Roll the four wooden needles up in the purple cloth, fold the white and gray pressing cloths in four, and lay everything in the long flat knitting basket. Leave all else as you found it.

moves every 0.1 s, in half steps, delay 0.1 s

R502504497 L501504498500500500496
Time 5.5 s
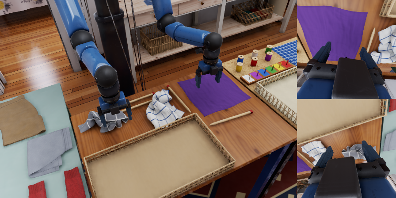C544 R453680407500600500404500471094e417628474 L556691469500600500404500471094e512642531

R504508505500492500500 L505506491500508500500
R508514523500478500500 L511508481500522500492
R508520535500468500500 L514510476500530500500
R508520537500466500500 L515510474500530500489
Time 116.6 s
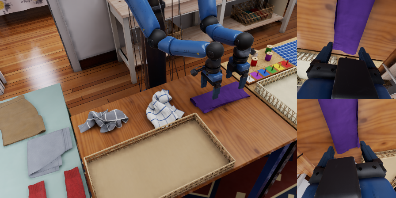C544 R557698462500600499540499408085e499652511 L592698477501600499460501592085e571658550

R505508494502500501500
R504504495
R500504500500500500496 L500506500500500500496
R497518510 L496518509
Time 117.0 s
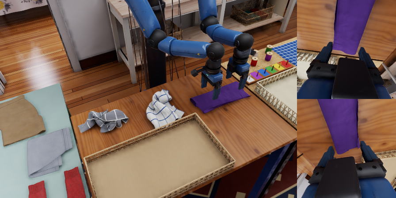C544 R558698462500600499540499408085e499652511 L592698477501600500460500592085e571658549

R495532521500500500493 L490532517500500500492
R495536524 L487536520
R496534519500500500496 L488534516500500500497
R498534513 L492532511
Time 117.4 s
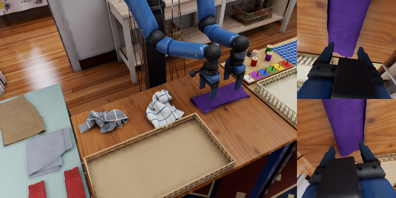C544 R556705467500600499540499408074e496655515 L589705481501600500460501592074e570660555

R498530509 L495532506
R500528503 L499528502
R501528498 L501526498
R502526497 L501526498
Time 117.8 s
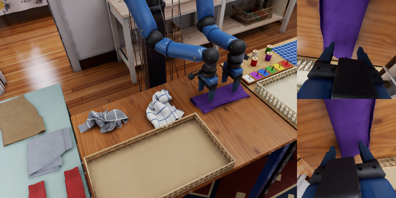C544 R556711469500600499540499408074e495656516 L589711483501600500460501592074e569661557

R502524497 L500524497
R502522497 L500522497
R502520497500500500497 L501522496500500500497
R501520498 L502520497
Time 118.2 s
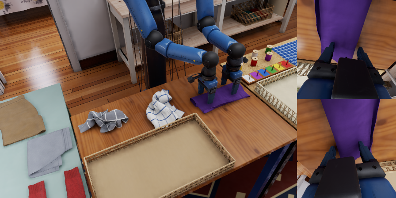C544 R556715469500600499540499408074e495656516 L589715483501600500460500592074e569661557

R502516497 L502516497
R502512497
L500506497
hold
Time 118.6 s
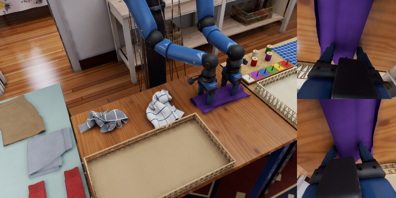C544 R556716468500600499540499408071e495656516 L589716483501600500460501592071e569661557

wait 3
R502504497502500501497 L501504498502500501497
R501504498 L501504498502500501497
R501504498500500500497 L502504497500500500500
hold
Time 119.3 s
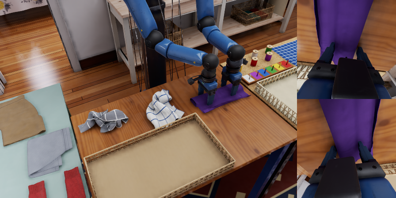C544 R555716469499600500540500408071e495656516 L589716483500600500460500592068e569661557

R502504497500500500497 L500504497500500500496
R502504497500500500497
L500506497500500500497
R501506498500500500497
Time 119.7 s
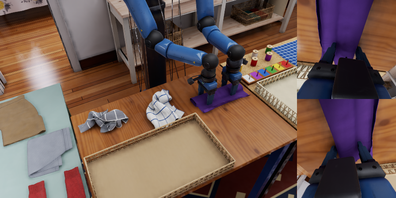C544 R555716469500600499540500408067e495656516 L588716483500600500460500592061e569661557

R503506500500500500497 L501504498500500500497
hold
R502504497500500500497 L501504498500500500497
hold
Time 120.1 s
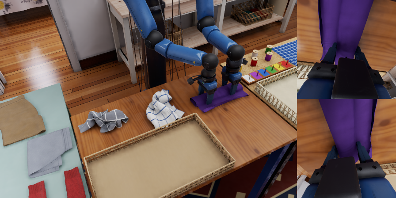C544 R555716469500600499540499408059e495656516 L588716483500600500460501592055e569661558

R502504497502500501497
hold
hold
hold
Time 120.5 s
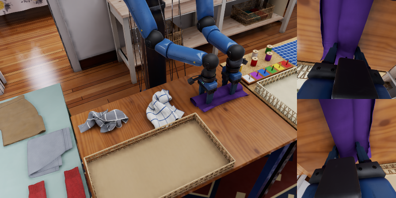C544 R556716469499600500540500408056e495656516 L588716483501600499460501592055e569661558

R502504497500500500497 L501506496502500501497
hold
R502506497500500500497
L501504498
